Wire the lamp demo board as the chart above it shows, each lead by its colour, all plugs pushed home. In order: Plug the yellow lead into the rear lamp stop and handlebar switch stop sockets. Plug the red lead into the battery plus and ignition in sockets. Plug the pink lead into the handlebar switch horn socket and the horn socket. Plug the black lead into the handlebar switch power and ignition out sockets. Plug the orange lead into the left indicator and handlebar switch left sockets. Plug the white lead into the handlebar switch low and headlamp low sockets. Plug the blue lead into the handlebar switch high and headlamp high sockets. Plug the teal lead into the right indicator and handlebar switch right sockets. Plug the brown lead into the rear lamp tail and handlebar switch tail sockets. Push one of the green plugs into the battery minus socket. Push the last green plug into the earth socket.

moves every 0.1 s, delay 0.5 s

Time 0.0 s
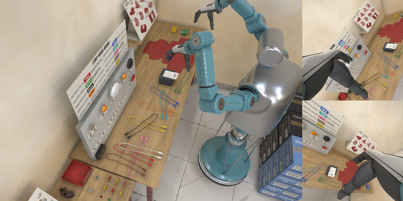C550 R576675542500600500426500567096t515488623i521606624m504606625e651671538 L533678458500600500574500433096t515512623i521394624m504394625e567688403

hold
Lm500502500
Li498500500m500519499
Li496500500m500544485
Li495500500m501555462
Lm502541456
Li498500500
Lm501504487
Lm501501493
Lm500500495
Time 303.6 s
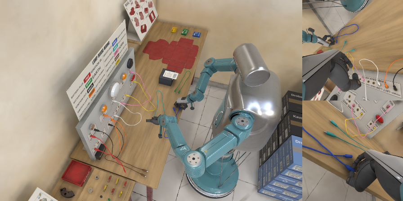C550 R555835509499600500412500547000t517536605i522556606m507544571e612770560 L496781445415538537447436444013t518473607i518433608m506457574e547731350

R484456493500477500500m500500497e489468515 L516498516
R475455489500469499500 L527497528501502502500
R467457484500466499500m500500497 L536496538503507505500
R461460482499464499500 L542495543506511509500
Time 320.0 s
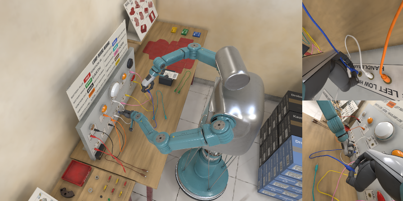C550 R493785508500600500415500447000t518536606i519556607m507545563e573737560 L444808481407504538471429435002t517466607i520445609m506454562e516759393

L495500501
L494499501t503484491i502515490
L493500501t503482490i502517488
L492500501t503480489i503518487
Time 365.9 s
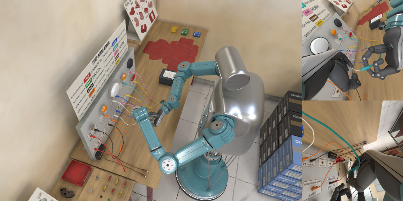C550 R487779443402491484504570429001t517535606i519556609m506545563e559755533 L477776439501600500546500411012t517472607i517434608m506457574e522760364

R465536532500514496500
R458542521499514496500
R455543516499513496500
R455538515499511496500
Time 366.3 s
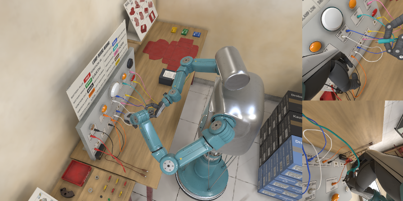C550 R486780466400496500497570429001t517535606i519556609m506545563e566753545 L468784437501600501579500439012t517472607i517434608m506457574e523764365

R455530514499508497500
R460520512499505498500t503520488i504480486
R469510510
R480502506
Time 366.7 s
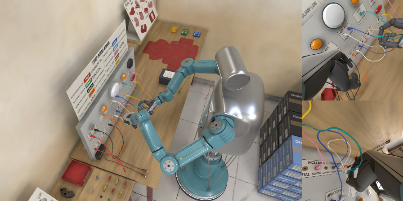C550 R471796480402502521487570430001t517535606i519556609m506545562e564760536 L468785436500600500580500440012t517472607i517434608m506457574e524764365

R491500502
R498500500
hold
hold
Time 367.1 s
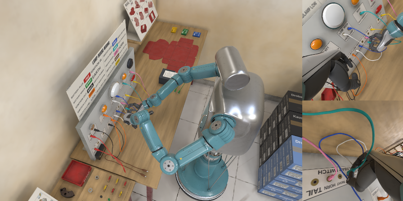C550 R453808486405506531482570431000t517535606i519556609m506545562e558760522 L468785436500600500580500440012t517472607i517434608m506457574e524764365

hold
R496500501500499500500
R493500502500498500500
R492500502501498500500
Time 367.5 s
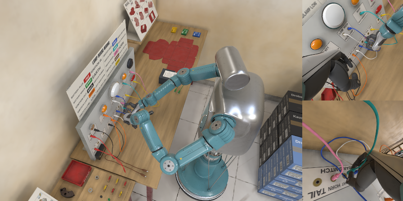C550 R449808488405506531482570431000t517535607i519556609m506545562e557759519 L468785436500600500580500440012t517472607i517434608m506457574e524764365

R493499502501498500500
R495499502500499500500
R496500503
R496500502
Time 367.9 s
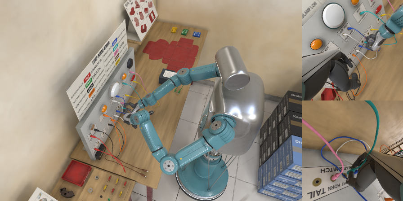C550 R448808488405506530483570431000t517535607i519556609m506545562e556759518 L468785436500600500580500440012t517472607i517434608m506457574e524764365

R495500502
R495500502
R495501503
R493501504
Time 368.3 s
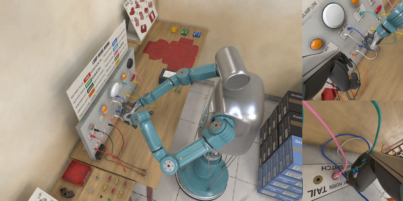C550 R445808489404506528484571431000t517535607i519556609m506545562e555757516 L468785436500600500580500440012t517472607i517434608m506457574e524764365

R493500504
R492501505
R492501506
R493501505
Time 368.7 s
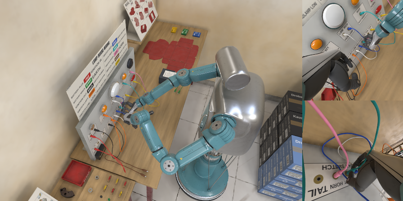C550 R444808489404506528484571431001t517535606i519556609m506545562e554757513 L468785436500600500580500440012t517472607i517434608m506457574e524764365

R493500505
R493500505
hold
hold
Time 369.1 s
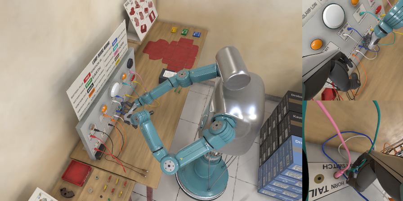C550 R442808490404506528484571431001t517534606i519556608m506545562e553756510 L468785436500600500580500440012t517472607i517434608m506457574e524764365

hold
R498501503
R499500501
R500500500
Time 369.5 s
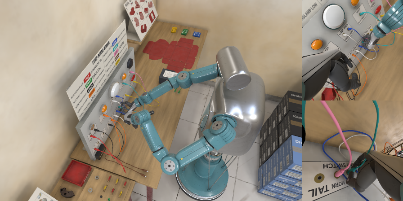C550 R442808490404506528484571431001t517534606i519556608m506545562e553755507 L469784436500600500580501440012t517472607i517434608m506457574e524764365

R500499500
hold
hold
R500499499i504482487 L504500487499496500500
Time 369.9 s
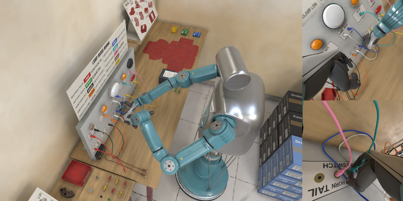C550 R442808490404506528484571431001t517534606i519555608m506545562e553755508 L468785436500600500580500440012t517472607i517434608m506457574e524764365

Rt502515492i502488491m500500503 L510500472499490499500
Rt501503498i500501497m500499506 L515500459500482499500
R502499498t500494500i498510499m500500508 L518500451499475498500
R511497491t500492501i498511500m500499508 L519501446499471498500
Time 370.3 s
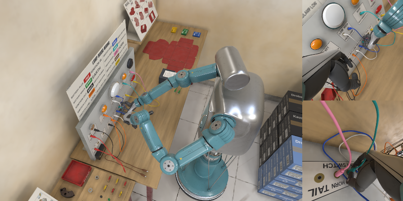C550 R442808490404506528484571431001t517534607i519555608m506545562e553755510 L468785436500600500580500440012t517472607i517434608m506457574e524764365

R521493485t500491502i498510501m500500507 L520501444499469498500
R530486489t500496500i499504501m500500506 L520503446499470497500
R538482495t500500499m500501504 L518506450500472497500e522489470
R541481509498500498500i500499500 L517515453500471497500
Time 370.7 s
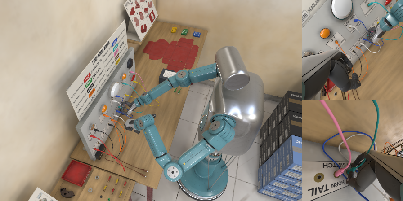C550 R442807489404506528484571431003t518534606i519559607m506544568e553755511 L474785420501600499592499462012t517472607i517434608m506457574e530764353

R542481526497499496500m500500499 L517527454500469497500
R541482539497499495500 L515540460500468498500
R540483543497499493500m500500498 L512549468500468498500
R540483544496499492500m500500499e530469549 L509551476500470498500
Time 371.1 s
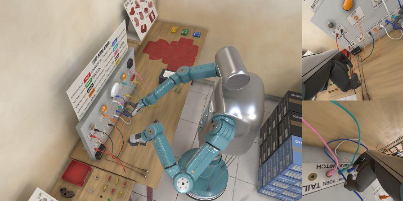C550 R454802485404506528484571431015t518526607i517568608m506544576e558757527 L482786397504600501600496504012t517472607i517434608m506457574e540761339

R539482544497499492500 L508548480500472498500
R539483544497499491500 L507540484500479498500
R540483544497499491500 L505530489500487499500
R538484542498499491500 L502518494500494500500
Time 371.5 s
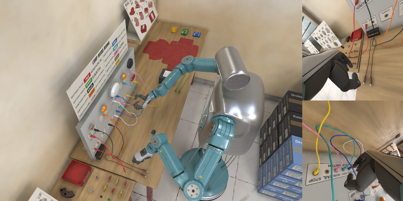C550 R472794499405514526490568428013t518527606i517567608m506544575e569751550 L489802380507600505587492549012t517472607i517434608m506457574e551763332

R534485538499499491500 L501508498
R527488531499500492500
R519491523499500494500
R511495514 L500500500
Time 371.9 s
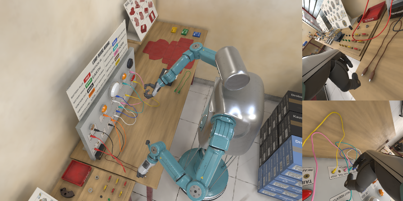C550 R490787517407527524500566425013t518527606i517567608m506544574e584736568 L491819373507599508567490573012t517472607i517434608m506457574e556770335

R504498506
R501500502500500499500
hold
hold
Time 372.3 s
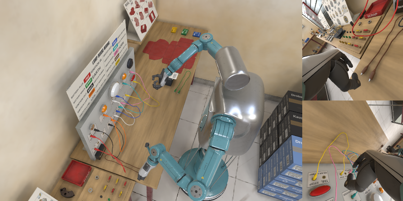C550 R502782530410537522507564424013t518527606i517567608m506544574e598726575 L492821373507599508566490574012t517472607i517434608m506457574e557771335

hold
hold
hold
hold
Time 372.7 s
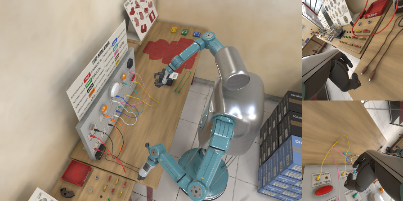C550 R503781532410538522508564424013t518527606i517567608m506544574e600725575 L492821373507599508566490574012t517472607i517434608m506457574e557771335

hold
L498510502501494499500
L497520504503489498500
L496525504504486498500e497515517
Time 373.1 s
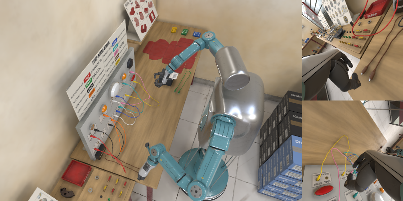C550 R503781532410538522508564424013t518527606i517567608m506544574e600725575 L492821373507599508566490574012t517472607i517434608m506457574e557771335

L497524502503485498500e497513516
L499520501502489498500
L500515501501494499500
L500508500
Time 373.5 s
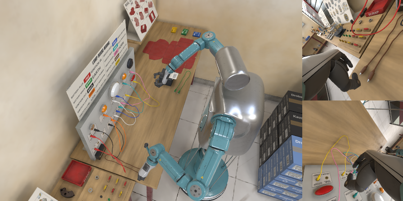C550 R503781532410538522508564424013t518527606i517567608m506544574e600725575 L491825374508599510560487579012t517472607i517434608m506457574e556774339

hold
hold
L501502501
hold
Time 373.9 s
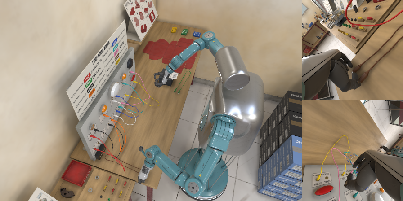C550 R503781532410538522508564424013t518527606i517567608m506544574e600725575 L490833375508599515546483587012t517472607i518434607m506457574e555779344

Li499498502
hold
Lt500495500i500504501
hold
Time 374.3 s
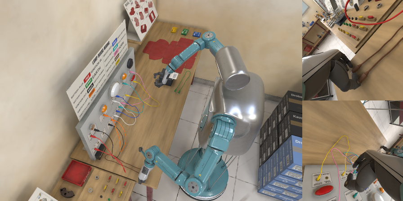C550 R503781532410538522508564424013t518527606i517567608m506544574e600725575 L490833374508599515545483588011t517472607i518435607m506457574e556779344

Li500505500
Li500505500
Lt500499500i500504501
Lt500498500i500504501
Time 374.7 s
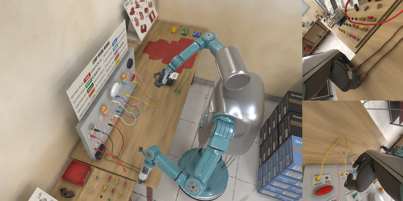C550 R503781532410538522508564424013t518527606i517567608m506544574e600725575 L490833375508599515545484588010t517471607i517435608m506457574e555779344

Lt500497500i500504501
Lt500502499i500505500
Lt500500499i500501499
Lt501497497i501503497m500500498
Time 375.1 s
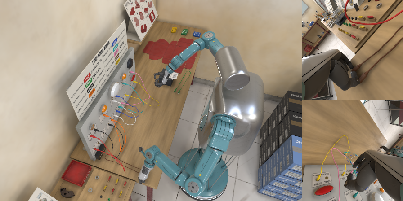C550 R503781532410538522508564424013t518527606i517567608m506544574e600725575 L490834375508599515545483588003t517467607i518441607m506457574e556779344

Lt501492497i501504497m500500497
Lt501493497m500500497
L500496500i501506497m500500497
L500487500t500493497m500500497
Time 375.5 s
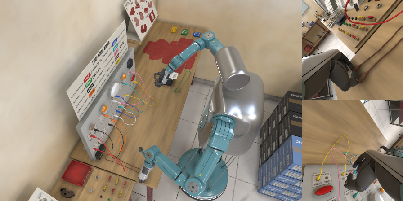C550 R503781532410538522508564424013t518527606i517567608m506544574e600725575 L490834375508599515545483588002t517467606i519444608m506457574e556779344

L498476500500502500500i501507497m500500497
R500500500 L495468501500505500500m500500497
L489460502500511500500
L484454503499520501500m500500497
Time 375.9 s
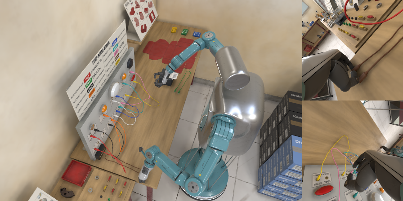C550 R503781532410538522508564424013t518527606i517567608m506544574e600725575 L490833375508599515545483588000t518465606i519443607m506456570e555779344

R499500492 L481449503499529502500e485470483
R499498479 L481448503499536502500m500500497
R498496464 L482449509498540502500
R497496452 L485453520499542502500
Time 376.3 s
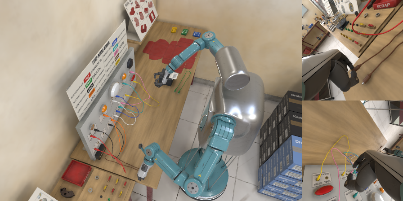C550 R503781532410538522508564424013t518527606i517567608m506544574e600725575 L488820375509599514553483583000t517465606i519444608m506456567e552775342

R496495445500498502500 L489463533500542503500m500499499
R497495441500495505500 L494477546500542503500
R497495439501492508500 L500488554500542503500
R497494440501490510500 L505494556501542503500
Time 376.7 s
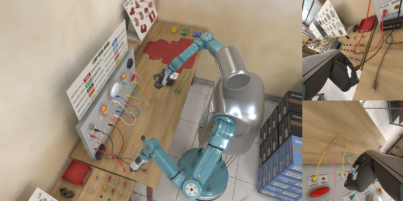C550 R503781523410538522509564424013t518527606i517567608m506544574e595726574 L480798377511599506587487548000t517465606i519444608m506456564e547762334

R497494440501489510500e469512475 L511496556502542503500
R497495439501488510500e469512471 L515496556503542502500
R497495439501488510500e471514469 L517497554503542502500
R497495440500488510500e473514466 L517497553503542502500
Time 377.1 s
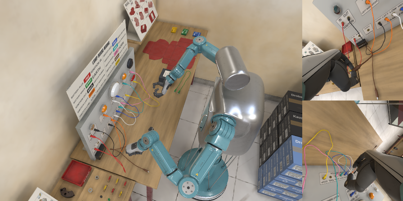C550 R501778498407532516509565425013t518527606i517567608m506544574e580731566 L477786395509600498599491487001t517465606i519444608m506455563e540759338

R497495443500488510500 L513497549503540502500
R498495448500488510500 L506497543503536501500
R498496457500490509500 L502498535502528500500
R498497468500493507500 L500498527502519500500
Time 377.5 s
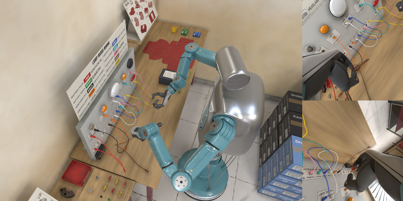C550 R499775471402518501512568428013t518527606i517567608m506544574e566737553 L483784418503600497572496431001t517465606i519444608m506455563e534762346

R500499480500495504500 L500499517501510500500
R501500491
R500500499
L500500499501500500500
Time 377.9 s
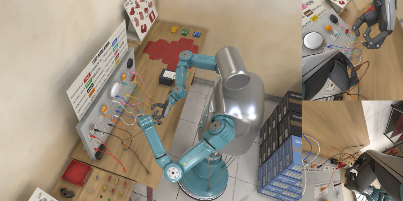C550 R498773448401503485513570430013t518527606i517567608m506544574e558742539 L486783437500600500528499404001t517465606i519444608m506455563e526763359

hold
L500500500
R496504499500500501500 Lt501494498i502507495
R490513498500500504500
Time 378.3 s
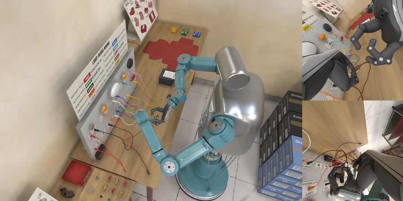C550 R498772443402500480514570430013t518527606i517567608m506544574e556743536 L486783441500600500519500402001t517465606i519444608m506455563e524763363

R485519496499501505500
R482519495499501506500
R482514496499500505500
R485508497
